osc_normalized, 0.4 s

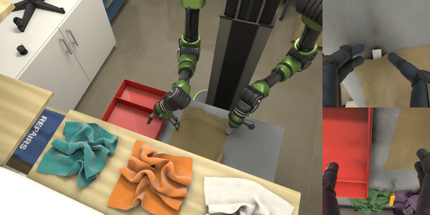R 456 -229 104, 14 0 -99, -17 99 -3, 126, tips 0 -75 146, 12 74 147, -12 74 147. L 338 92 41, 0 0 -100, 95 -32 0, 40, tips 0 29 145, 12 -28 147, -12 -28 147. Base. Camera 891 22 1183, -42 -24 -88, -37 93 -8

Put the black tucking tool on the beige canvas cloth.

[0.000, 0.000, 0.000, 0.000, 0.000, 0.000, -1.00, 0.000, 0.000, 0.000, 0.000, 0.000, 0.000, 0.000, 0.000, 0.000, 0.010, -0.008, -0.111, 0.000, 0.000, 0.000, 0.38, 0.000, 0.000, 0.000, 0.000, 0.000, 0.000, 0.000, 0.000, 0.000, 0.000, 0.000, 0.000]
